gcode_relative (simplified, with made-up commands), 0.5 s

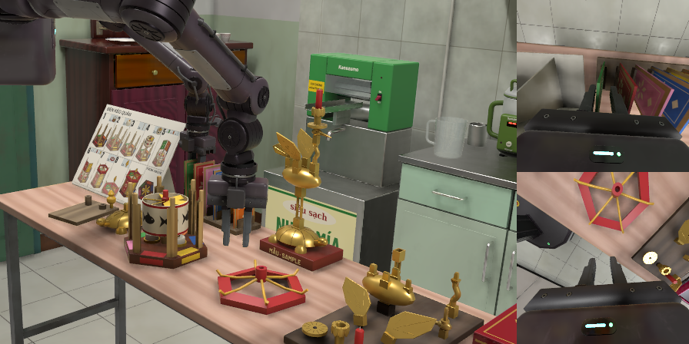R 460 -280 932, 0 0 -100, 93 -37 0, 26. L 526 390 872, -1 2 -100, 46 -89 -2, 26. Base. Camera 129 -1418 1392, 30 92 -26, 95 -30 4

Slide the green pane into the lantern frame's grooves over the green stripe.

T2 G91 G1 X0.0 Y0.0 Z0.0 A0.0 B0.0 C0.0 S0.3
